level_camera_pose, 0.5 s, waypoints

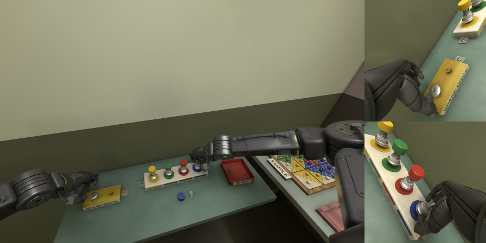R 68 517 413, 0 100 0, -62 0 79, 20, tips 14 16 91, 14 60 91, 5 38 56, -8 34 50, -18 34 45. L -330 502 287, 0 100 0, -14 0 -99, 23, tips 13 -14 90, 14 -64 92, 5 -37 62, -8 -34 55, -18 -33 50. Base. Camera 1319, 0 56 83, 100 0 0
R517629353500600500438500579020t500500500i500500500m500500500r500500500l500500500 L418625322500600500486500401023t500500500i500500500m500500500r500500500l500500500 B500500500

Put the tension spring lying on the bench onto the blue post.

R517624353500600500438500579019t500502500i500501500m500499507r500500505l500499503 L418625322500600500486500401024t500501500m500500499
